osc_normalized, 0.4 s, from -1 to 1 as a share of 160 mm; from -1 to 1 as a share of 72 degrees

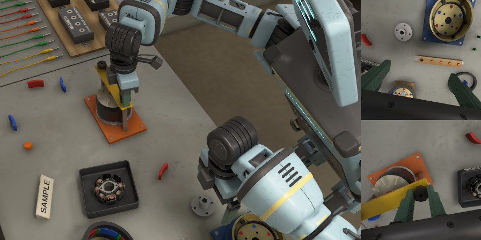R 555 -285 156, 0 0 -100, 8 100 0, 25. L 486 112 217, 1 -1 -100, 0 100 -1, 110. Base. Camera 810 479 1029, -32 -56 -76, -91 40 9

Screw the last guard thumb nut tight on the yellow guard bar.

[-0.002, 0.002, -0.002, 0.002, -0.007, -0.679, 0.82, 0.000, 0.000, 0.000, 0.000, 0.000, 0.000, -1.00, 0.000, 0.000, 0.000]
